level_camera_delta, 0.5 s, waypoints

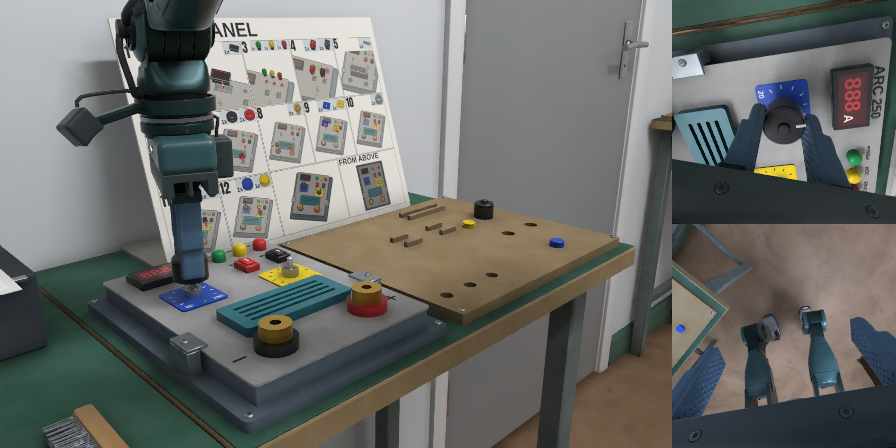R 527 -1 836, 0 100 0, 99 0 15, 110. L -142 210 565, 0 100 0, -35 0 94, 32. Base. Camera 269, 0 30 95, 100 1 0

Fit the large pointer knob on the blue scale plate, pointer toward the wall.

L500513501500500500468 B500500500
